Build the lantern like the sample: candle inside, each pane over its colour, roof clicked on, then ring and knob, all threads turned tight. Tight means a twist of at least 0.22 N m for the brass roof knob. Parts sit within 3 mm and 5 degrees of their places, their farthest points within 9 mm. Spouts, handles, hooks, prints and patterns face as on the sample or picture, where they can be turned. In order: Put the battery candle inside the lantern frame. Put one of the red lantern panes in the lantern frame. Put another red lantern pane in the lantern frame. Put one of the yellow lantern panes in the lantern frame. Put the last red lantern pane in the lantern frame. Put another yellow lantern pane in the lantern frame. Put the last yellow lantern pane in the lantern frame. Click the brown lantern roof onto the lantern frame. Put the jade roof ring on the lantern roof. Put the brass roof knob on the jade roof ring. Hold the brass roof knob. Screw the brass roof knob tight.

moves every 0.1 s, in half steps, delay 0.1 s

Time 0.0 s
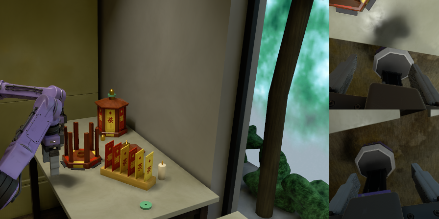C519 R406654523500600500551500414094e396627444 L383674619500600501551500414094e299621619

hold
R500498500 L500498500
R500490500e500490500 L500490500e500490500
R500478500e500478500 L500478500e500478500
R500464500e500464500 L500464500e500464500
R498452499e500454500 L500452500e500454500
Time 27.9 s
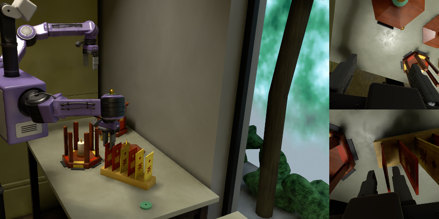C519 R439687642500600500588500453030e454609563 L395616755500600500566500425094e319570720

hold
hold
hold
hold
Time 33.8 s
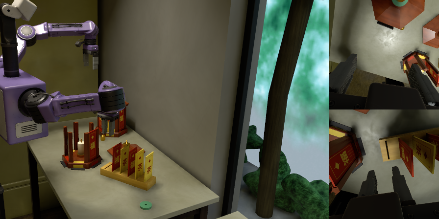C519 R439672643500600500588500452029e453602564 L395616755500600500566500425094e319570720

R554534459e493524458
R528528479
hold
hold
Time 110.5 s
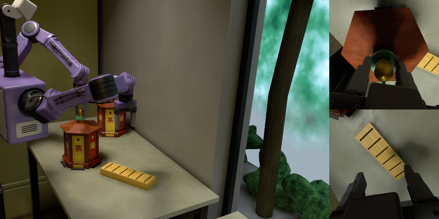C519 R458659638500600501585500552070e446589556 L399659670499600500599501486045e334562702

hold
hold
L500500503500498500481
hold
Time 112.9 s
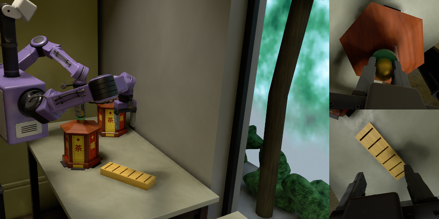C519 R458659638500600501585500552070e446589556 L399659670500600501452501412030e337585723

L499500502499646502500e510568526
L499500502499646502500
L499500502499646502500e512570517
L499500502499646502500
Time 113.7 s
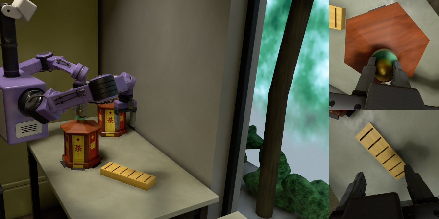C519 R458659638500600501585500552070e446589556 L399659669500600500410500544030e340606729

L500500503500646500500e513566497
L500500503500640500500
L500500503500608500500
L502500501500568500512
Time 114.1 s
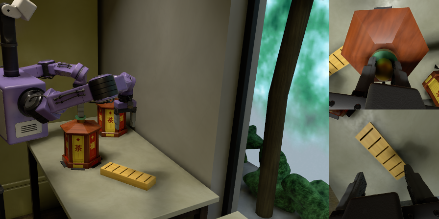C519 R458659638500600501585500552070e446589556 L399659670500600500480500598030e341616729

L502500501500532500500
hold
L498500499500504500500
hold
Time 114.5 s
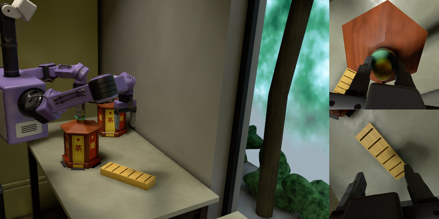C519 R458659638500600501585500552070e446589556 L399659670500600500510500599042e342619729

hold
hold
hold
L500500500500454500500e500488500
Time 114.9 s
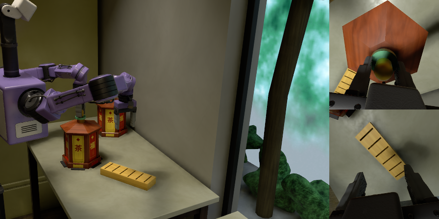C519 R458659638500600501585500552070e446589556 L399659670500600500511500599042e342619729

L500500500500408500500
L500498500500370500500
L500498500500356500500e492438501
L500498500500354500500
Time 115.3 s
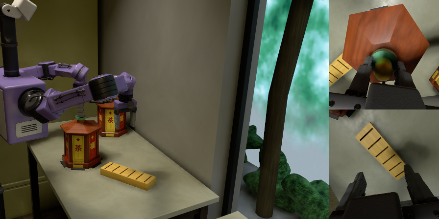C519 R458659638500600501585500552070e446589556 L399659670500600500483500598042e341615729

L500500500500352500500e491440495
L500500500500352500500
L500500500500352500500e490436490
L500498500500352500500
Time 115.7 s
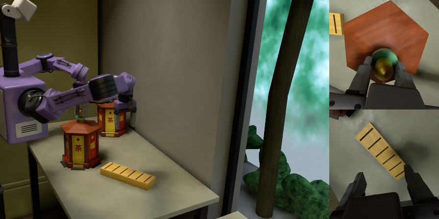C519 R458659638500600501585500552070e446589556 L399659670500600500411500546042e339605729

L498498499499352502500e493440484
L500498500499352502500
L500500500499354502500e492440478
L500500500500354500500e490438474
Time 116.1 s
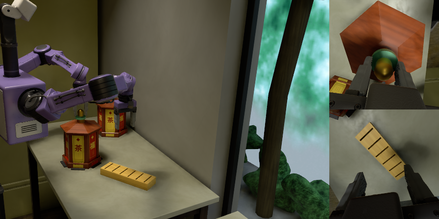C519 R458659638500600501585500552070e446589556 L399659670500600500403500476042e338594727

L500500500500354500500
L500498500500352500500e491436467
L500498500502352501500
L500498500499352502500e492438460
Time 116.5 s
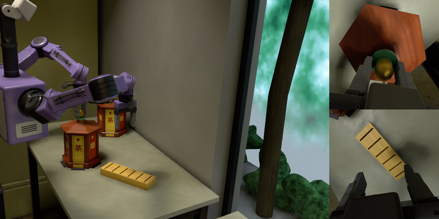C519 R458659638500600501585500552070e446589556 L399659670500600500451500413042e336583722

L500500500499352502500
L500500500500352500500e490442453
L500498500500352500500
L500498500500352500500e492444441
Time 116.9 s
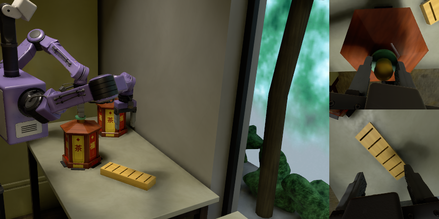C519 R458659638500600501585500552070e446589556 L399659670500600500531500405042e335573715

L500498500500354500500
L500500500500354500500e493448430
L500500500500360500500
L500500500500398500500
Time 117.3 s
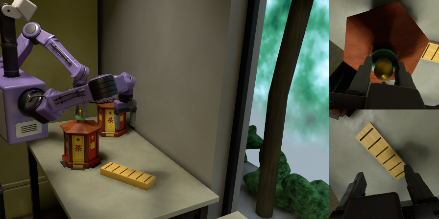C519 R458659638500600501585500552070e446589556 L399659670500600500595500468042e334564704

L499498502500442500500
hold
L499500502500496500484
hold
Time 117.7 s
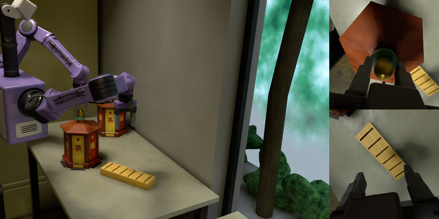C519 R458659638500600501585500552070e446589556 L399658670500600500599500513042e333559697

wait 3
L500500500500500500495
hold
hold
L500500500500546500500e504518529
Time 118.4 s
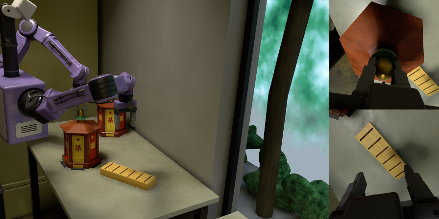C519 R458659638500600501585500552070e446589556 L399658670500600500599500513030e333559697

L500500500500590500500
L500500500500628500500e508548572
L500500500500642500500
L500500500500646500500e510562573
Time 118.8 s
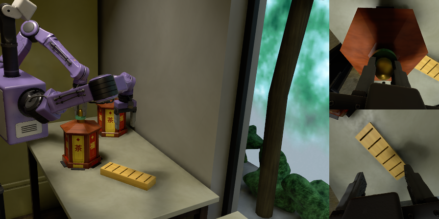C519 R458659638500600501585500552070e446589556 L399658670500600500597500476030e333563703

L500500500500646500500
L500500500500646500500e510566563
L500500500500646500500
L500500500500646500500e509566552
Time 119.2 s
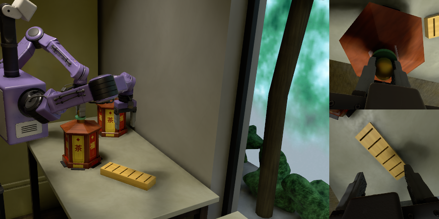C519 R458659638500600501585500552070e446589556 L399658670500600500549500413030e335572714

L500500500500646500500
L500500500498644499500e510568542
L500500500498646499500
L500500500498644499500e509568533
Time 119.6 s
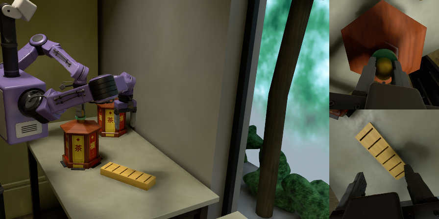C519 R458659638500600501585500552070e446589556 L399659670500600500480500402030e336582721

L500500500500646500500
L500500500500646500500e510568526
L500500500498646499500
L500500500498646499500e510570519
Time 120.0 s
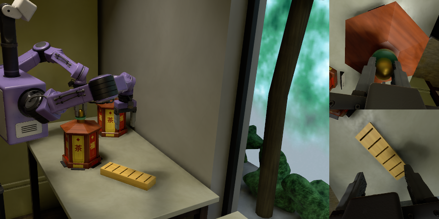C519 R458659638500600501585500552070e446589556 L399659670500600500410500456030e338593726

L500500500498646499500
L499500502500646500500e507566514
L499500502500646500500
L499500502500646500500e508566506
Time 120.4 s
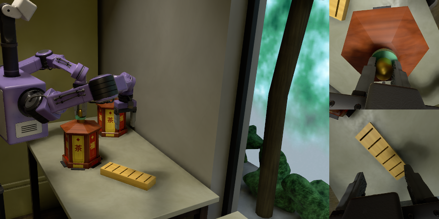C519 R458659638500600501585500552070e446589556 L399659670500600500406500535030e339603729

L499500502498646499500
L499500502498646499500e511570499
L499500502500640500500
L499500502500608500500
